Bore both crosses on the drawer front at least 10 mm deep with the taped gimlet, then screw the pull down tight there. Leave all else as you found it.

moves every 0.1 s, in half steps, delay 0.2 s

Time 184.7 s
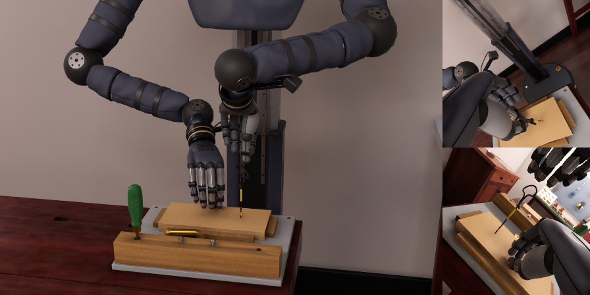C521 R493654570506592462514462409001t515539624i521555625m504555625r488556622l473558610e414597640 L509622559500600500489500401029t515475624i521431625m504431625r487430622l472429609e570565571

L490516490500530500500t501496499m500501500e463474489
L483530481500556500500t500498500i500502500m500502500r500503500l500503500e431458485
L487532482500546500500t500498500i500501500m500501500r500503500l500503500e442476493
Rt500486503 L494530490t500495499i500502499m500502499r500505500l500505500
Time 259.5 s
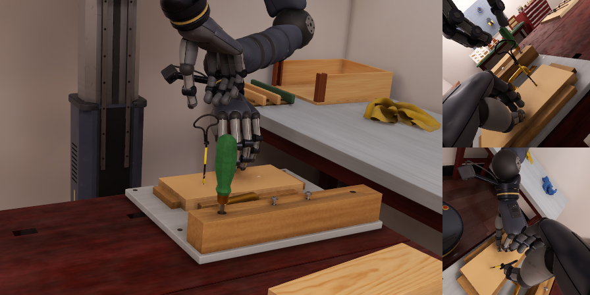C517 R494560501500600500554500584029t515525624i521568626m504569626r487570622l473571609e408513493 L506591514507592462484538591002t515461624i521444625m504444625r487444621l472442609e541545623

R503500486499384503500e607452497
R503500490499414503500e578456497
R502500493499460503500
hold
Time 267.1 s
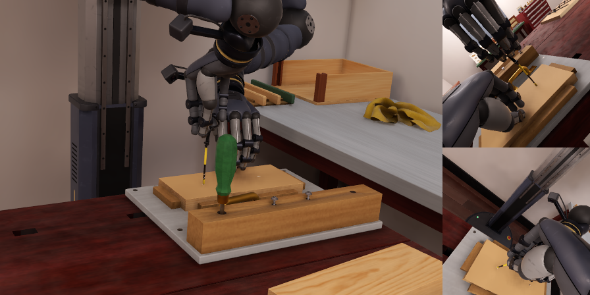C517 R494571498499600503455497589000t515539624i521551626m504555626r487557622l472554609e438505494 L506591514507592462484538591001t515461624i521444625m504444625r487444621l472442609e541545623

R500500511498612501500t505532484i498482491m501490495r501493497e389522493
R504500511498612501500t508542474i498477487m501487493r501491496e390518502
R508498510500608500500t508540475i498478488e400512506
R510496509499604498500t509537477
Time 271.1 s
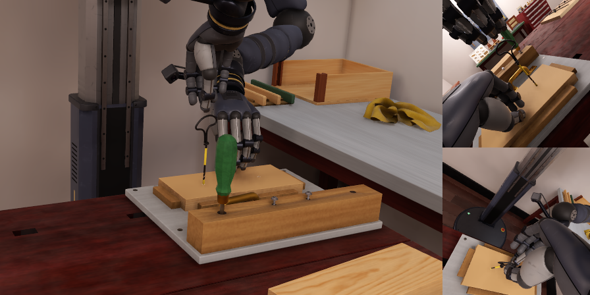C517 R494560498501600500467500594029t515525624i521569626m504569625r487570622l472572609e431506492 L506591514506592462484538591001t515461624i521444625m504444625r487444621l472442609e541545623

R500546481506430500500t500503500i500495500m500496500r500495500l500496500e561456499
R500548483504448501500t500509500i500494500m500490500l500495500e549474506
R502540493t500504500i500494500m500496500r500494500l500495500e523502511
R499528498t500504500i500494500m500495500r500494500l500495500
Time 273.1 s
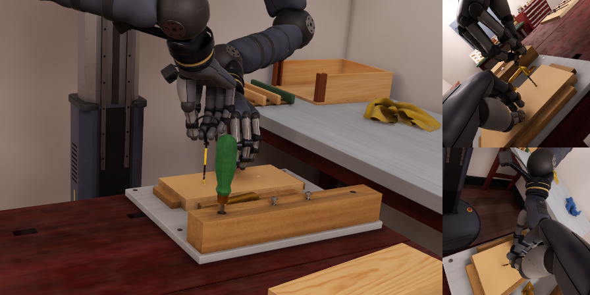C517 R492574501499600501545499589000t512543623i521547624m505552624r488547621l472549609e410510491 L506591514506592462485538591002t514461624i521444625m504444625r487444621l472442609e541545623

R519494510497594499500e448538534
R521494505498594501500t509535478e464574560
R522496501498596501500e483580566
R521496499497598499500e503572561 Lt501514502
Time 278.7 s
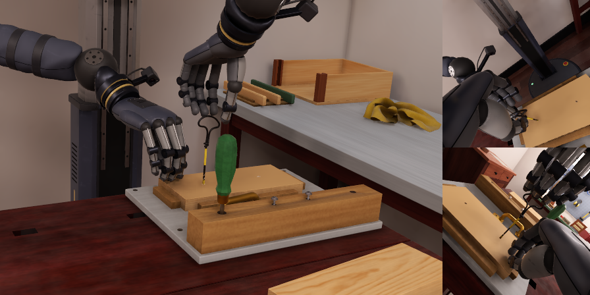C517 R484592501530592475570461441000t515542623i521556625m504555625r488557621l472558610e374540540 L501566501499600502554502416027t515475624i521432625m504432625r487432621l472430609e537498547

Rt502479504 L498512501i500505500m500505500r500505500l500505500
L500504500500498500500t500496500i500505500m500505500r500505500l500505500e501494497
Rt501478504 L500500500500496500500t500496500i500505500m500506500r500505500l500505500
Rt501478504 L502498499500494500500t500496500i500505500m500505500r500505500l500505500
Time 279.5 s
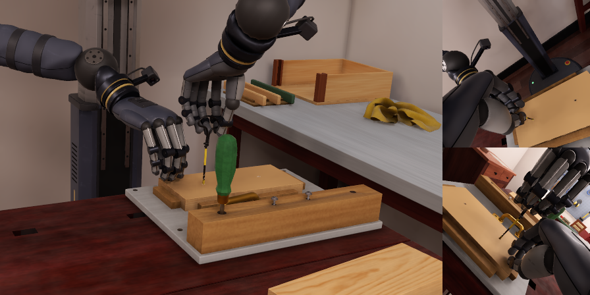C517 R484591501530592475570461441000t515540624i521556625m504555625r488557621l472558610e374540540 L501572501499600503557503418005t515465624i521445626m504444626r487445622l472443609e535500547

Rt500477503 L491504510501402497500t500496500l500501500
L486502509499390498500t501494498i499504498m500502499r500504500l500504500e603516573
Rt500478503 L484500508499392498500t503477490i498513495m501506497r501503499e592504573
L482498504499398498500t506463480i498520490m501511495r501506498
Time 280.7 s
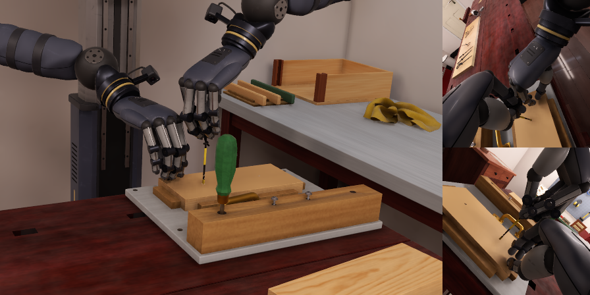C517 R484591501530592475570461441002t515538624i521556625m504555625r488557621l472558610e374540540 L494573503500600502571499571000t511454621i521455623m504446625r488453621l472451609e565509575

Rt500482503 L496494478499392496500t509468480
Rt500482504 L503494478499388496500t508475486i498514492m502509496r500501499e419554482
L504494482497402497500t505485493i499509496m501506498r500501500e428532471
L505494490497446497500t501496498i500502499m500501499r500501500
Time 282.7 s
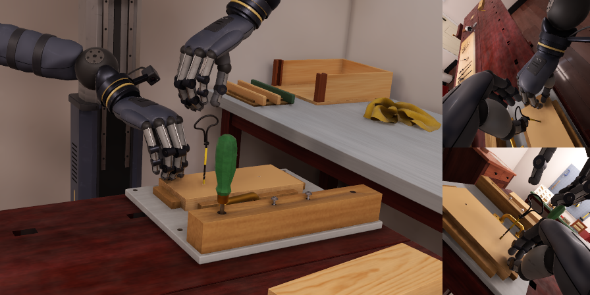C517 R484591501530592475570461441002t515539624i521556625m504555625r488557621l472558610e374540540 L495561504501600500588499548029t515475624i521432625m504431625r487430621l472429610e567504573

L516500496501606502500
L514502493500610500500
L513502489502612499500e414464423
L512500487501610497500e409458425
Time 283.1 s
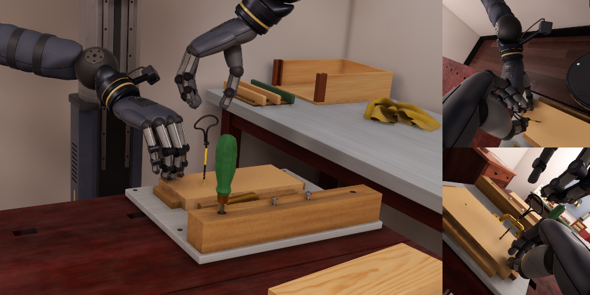C517 R484591501530592475570461441001t515539624i521556625m504555625r488557621l472558610e374540540 L498561504500600500597500477029t515475624i521431625m504431625r487430621l472429610e558503563

L509498490499576498500e436472453
L505500496501532497500
hold
hold
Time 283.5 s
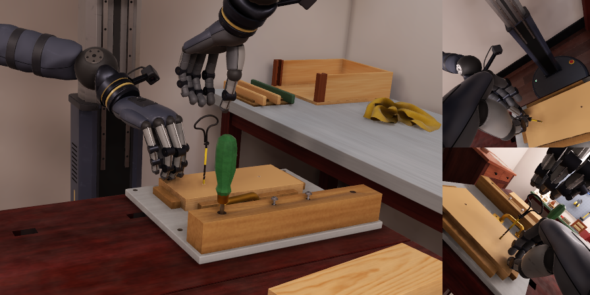C517 R484591501530592475570461441001t516540624i521556625m504556625r488557621l472558610e374540540 L500561502499600500558500418029t515475624i521431625m504431625r487430621l472429610e542496549

hold
Rt499482502
L499502496
L499504496
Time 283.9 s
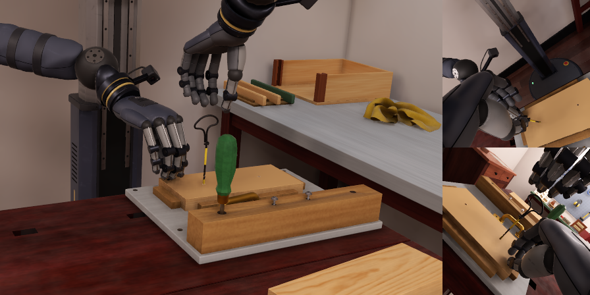C517 R484591501530592475570461441001t515540624i521556625m504555625r488557621l472558610e374540540 L501561502500600500555500417029t515475624i521431625m504431625r487430621l472429610e541496548

hold
hold
hold
L498516490503518501500
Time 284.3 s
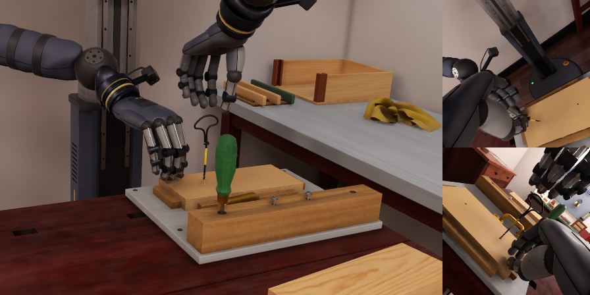C517 R484591501530592475570461441001t515539623i521556625m504556625r488557621l472558610e374540540 L501562502500600500555500417029t515475624i521431625m504431625r487430621l472429610e540496548

L496532482506532500500t500496500i500504500m500505500r500503500l500504500
L493538488506524498500t500495500i500505500r500510500l500505500
Rt500483504 L496536495t500495500i500505500m500505500r500504500l500506499
L502528499t500495500i500505500m500506500r500504500l500506499
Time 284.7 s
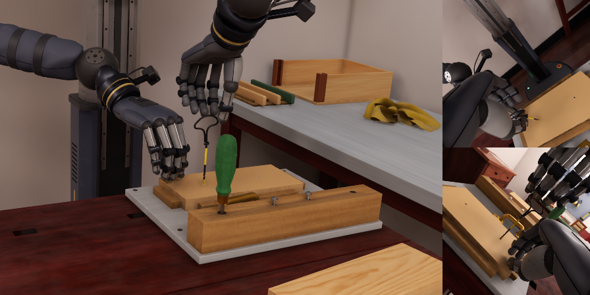C517 R484591501530592475570461441002t515539623i521556625m504556625r488557621l472558610e374540540 L500566500500600503543503410025t515473624i521433625m504433626r487432621l472431610e532497545

L503518501t500496500i500505500m500506500r500504500l500506500
L503508501498498501500t500496500i500505500m500506500
L499502498500496500500t500495500i500505500m500506500r500504500l500505500
L499500498500496500500t500495500i500505500m500506500r500504500l500506500
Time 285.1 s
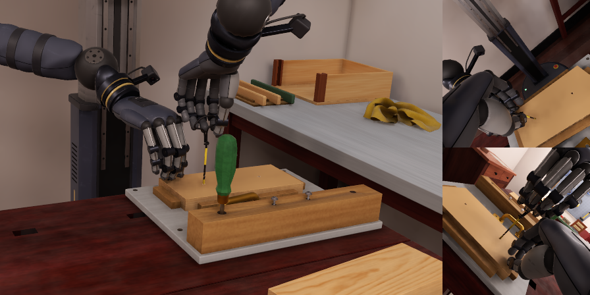C517 R484591501530592475570461441001t515539624i521556625m504556625r488557621l472558610e374540540 L500571500501600503542503409012t515468624i521440625m504441626r487439621l472438609e527499544

L497500499500496500500t500495500i500505500m500506500r500504500l501506500
L502502499500494500500t500495500i500506500m501501499r500505500l501505500
L502504499500486500500t500495500r500505500
L499508503499450498500t500499500i500501500m500503499r500501500l500504500
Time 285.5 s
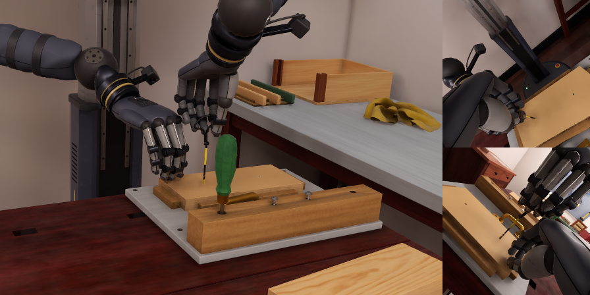C517 R484591501530592475570461441001t516539624i521556625m504556625r488557621l472558610e374540540 L500571500501600503545502411001t515462625i521446626m503446627r487444622l472445609e528500545

L496508506499408498500t502484493i499508496m500508497r501504499l500505500e601520549
Rt498482503 L494504506497386499500t504469483i499516491m501512495r501507497l500504500e620522567
L492500507497382499500t506460475i498521488m501514493r501508497e613522578
L491498503497386499500r501505498e596516578
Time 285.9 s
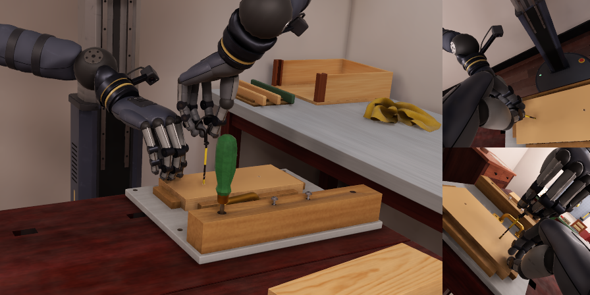C517 R484591501530592475570461441001t516539624i521556625m504555625r488557621l472558610e374540540 L499572501501600503580501440000t515458624i520449625m504447626r487446622l472450609e539502550

L489498500497390499500t508466478m501514493e578508569
L490498497498400501500t508469480r500502500e561498557
L490496497498410501500m503513493e542502546
L490498495498416501500t505476485i497518491m499512494r500501500e520526544
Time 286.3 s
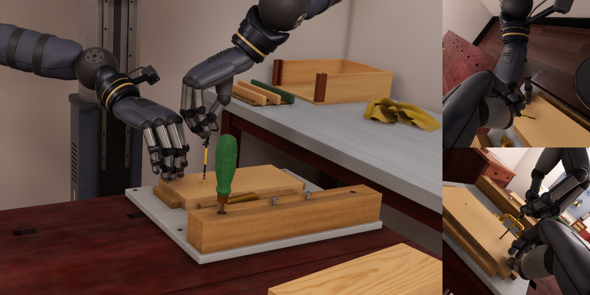C517 R484591501530592475570461441001t515539624i521556625m504556625r488557621l472558610e374540540 L496572502501600502598498518000t514449620i522449624m505448625r488452620l472451609e559506565

L489498493498418501500t504481489i497515493m497510495e505540538
L491498493500420500500t504477487i497517492m497511495e494542530
L493500492499420498500t506474484i497519491m499512494r500502499
L496500489499410498500t505480489i497514493m501510495r500502499
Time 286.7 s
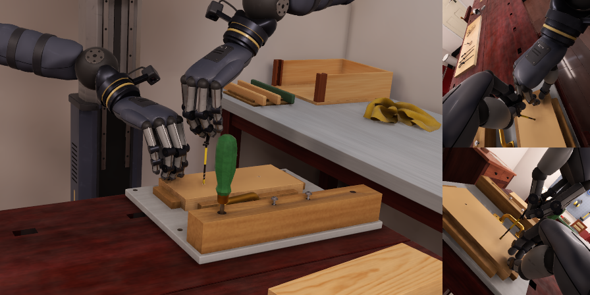C517 R484591501530592475570461441001t515539624i521556625m504556625r488557621l472558610e374540540 L495572502500600502570499572000t514450620i523450625m505448626r488452620l472451609e565510575

L500498487499398498500t506481490
L502498487499390496500t507478487i498516492m503511494
L503498486497388497500t506478488i499515493m501510495e413556483
L504498492497424499500t502491496i499506498m500504498r500501499
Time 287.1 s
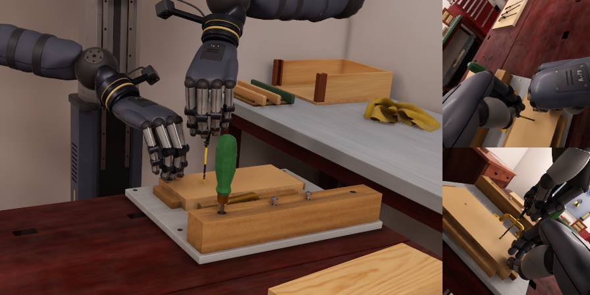C517 R484591501530592475570461441001t515539624i521556625m504556625r488557621l472558610e374540540 L494572500499600502508498600000t513450621i521450624m504448626r487451621l472451609e557522579

L501498497499474498500t499501500i499499500m499500500r500500499
L503496501501504497500t500502500i500498500m500498500r500498500l500498500
L503488503502514499500t500503500i500498499m500497499r500497500l500496500
L501478504500524500500t500504500i500497499m500496499r500496500l500495500
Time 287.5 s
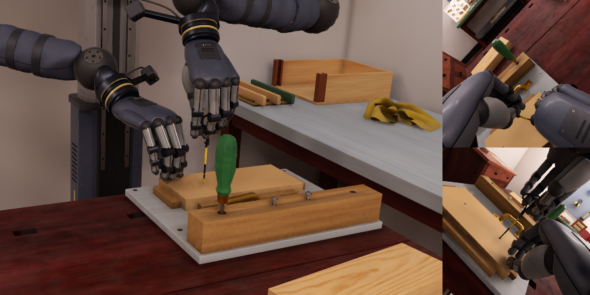C517 R484591501530592475570461441001t516539624i521556625m504556625r488557621l472558610e374540540 L494572498500600500466500594000t512451621i521448625m503447626r487450620l472451609e545530577

L501468502500536500500t502514502i500488500m500491498r500491500l500485500
L501458502500544500500t503524503i501481501m500482498r500481501l500477500
L501454504500546500500t502514503i500492501m501494499r500490501l500493500
Rt499483503 L503468508502568499500t501510501i500494500m501495500r500492501l500493500e556450503
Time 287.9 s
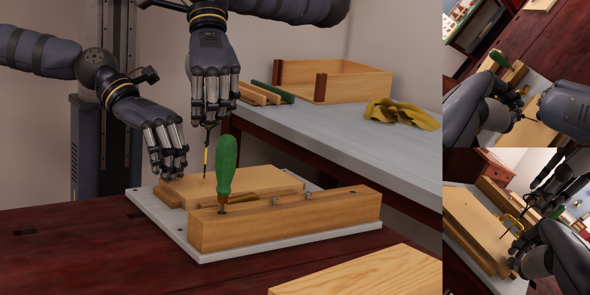C517 R484591501530592475570461441001t515539624i521556625m504555625r488557621l472558610e374540540 L494566499500600500486500599005t513460622i521441624m503438625r487443621l472441610e550527577

L502488510502594499500i499499500m501501500e565436504
Rt499483504 L505498509501600502500t501503500
L508502505501594502500
L508502504501588502500m500501500r501499500
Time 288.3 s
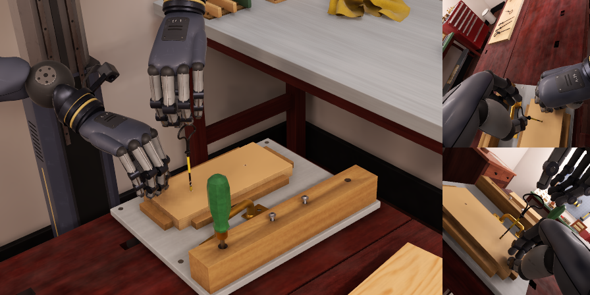C530 R466646471533592479577461450001t515539624i521556625m504556625r488557621l472558610e352594496 L475615472501600501530499595027t514474624i521432625m504431625r487432622l472430610e533571556

L507502505500586502500
L509500502500584502500r500499500
L509500502500588502500
L510502500500596502500
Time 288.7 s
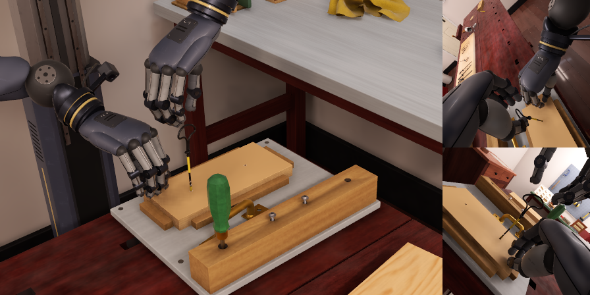C530 R465646471533592479577461450001t515540625i521556625m504556625r488557621l472558610e352594496 L477615474501600500582499557028t515475624i521432625m504431625r488431622l472429610e538560553

L510502500500604502500
Rt499482502 L511500495500610500500e440476417
L509500496500594500500e442476425
L505500497502552500500e464484459
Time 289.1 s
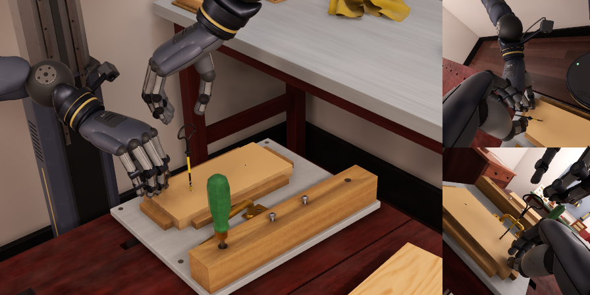C530 R466645471533592479577461450001t515540625i521556625m504556625r488557621l472558610e352594496 L479615474500600500599500488028t515475624i521432625m504431625r487430622l472429610e532559542

hold
L502500500500502498500
hold
L502508500500504500500
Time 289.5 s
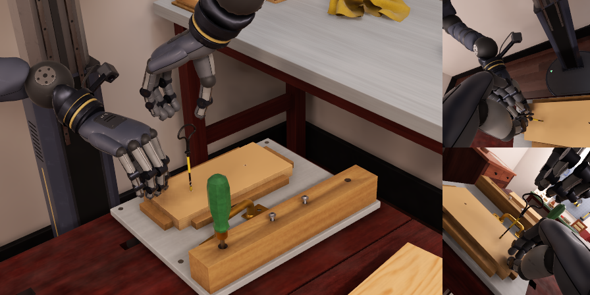C530 R465646471533592479577461450001t516539624i521556625m504555625r488557621l472558610e352594496 L480615474500600500590500456028t515475624i521432625m504431625r487430622l472429610e524555532

L506528499502516502500
L508544500505520503500t500495500i500504500m500504500r500506500l500506500
L504546501t500491500
L502536500502504500500t500497500i500504500m500504500r500506500l500506499
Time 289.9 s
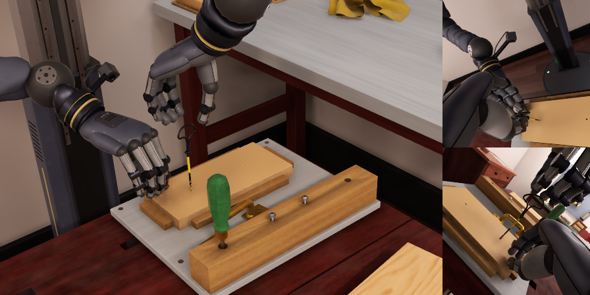C530 R466646471533592479577461450001t515539624i521556625m504555625r488557621l472558610e352594496 L481619474499600501586501450028t515475624i521432625m504432625r487430622l472429610e522556531

L502524500t500497500i500505500m500504500r500506500l500506499
L500514500500500500500t500498500m500504500r500506500l500506500
L500506498500496500500i500505500m500504500r500506500
Lt500497500i500505500m500504500r500506500l501505500
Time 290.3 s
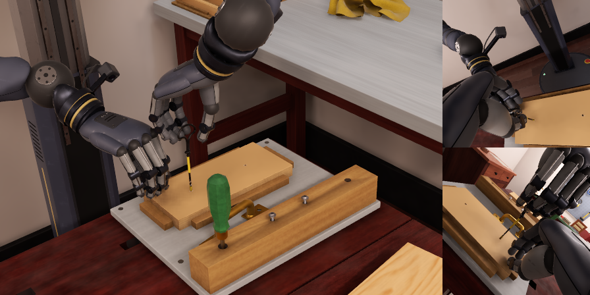C530 R466646471533592479577461450001t515539624i521556625m504556625r488557621l472558610e352594496 L481626474499600503585502447017t515469624i521438625m504437625r487439622l472438609e517559530

L500500498500496500500t500497500i500505500m500504500r500506500l501506500
L500500500500494500500t500497500i500505500m500504500r500506499l500506500
L500502500t500497500i500505500m500504500
L498506500500480500500t500497500i500505500m500504500
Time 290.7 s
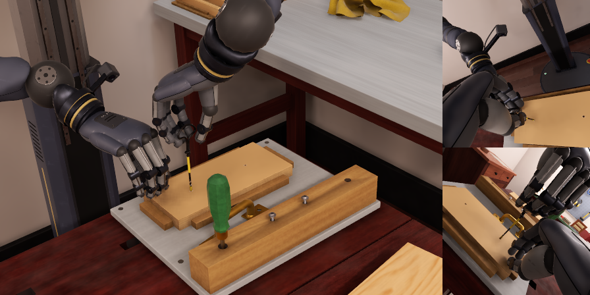C530 R466646471533592479577461450001t515539624i521556625m504556625r488557621l472558610e352594496 L481626474499600503586502449007t515465624i521443625m504442625r487446622l473444609e517559530

Rt499483504 L492508502500442498500t500496500i500504500m500505500e547514547
L488506503499410496500t500496500m500505500e568520573
L484502504500398498500t500496499i500503499m500501500r500503500l500503500e568518581
L484500502500398500500t503479491i499511495m500504497
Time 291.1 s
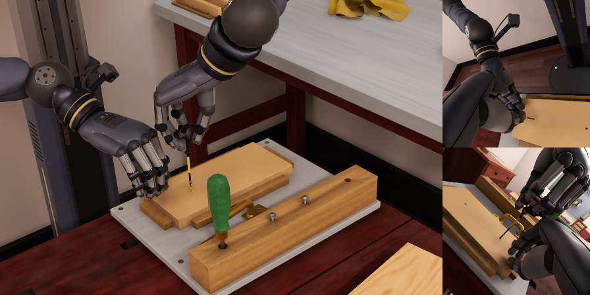C530 R465646471533592479577461450001t516539624i521556625m504555625r488557621l472558610e352594496 L480627474500600502597501476001t515463625i521449626m504446626r487449621l472447609e522561535

Rt499483503 L485500497500406500500t506465481i498518490m501509494
L485500495500416500500t507461477i498521489m501512493e526510550
L486500493498420498500i498520489m501511494e515514540
L492498490498422498500t507471483i497518490m500509495r500501500l501501500e505520530
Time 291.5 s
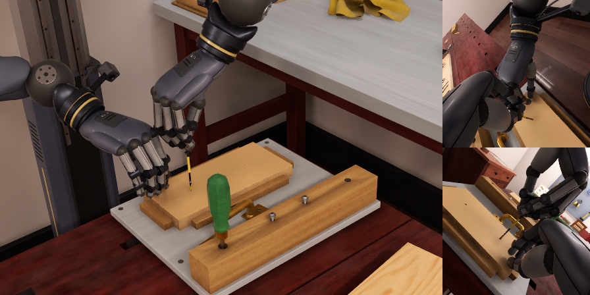C530 R466646471533592479577461450001t515539624i521556625m504555625r488557621l472558610e352595495 L477627475500600502589499546000t513456622i521452624m504447625r487452621l472450609e534564550

L491498488500422500500t506479489i498514493m500508496e491532523
L493498485500414500500
L496496482498406498500
L498496482497402497500t507477488i498514494m502509496
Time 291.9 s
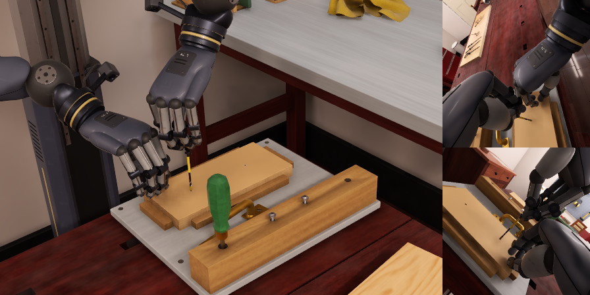C530 R466646471533592479577461450001t515539624i521556625m504556625r488557621l472558610e352595495 L474628473499600502549499587000t512453621i521454624m503447625r487453621l473451609e535569557

Rt499482502 L502498481499398496500t507479489i498512494
L506498480500394498500i498514493
L510496481500396498500t507478489m501509496e414538462
L510498490500432498500t506485493i500504498m500504498r500496501l499496501e446516471
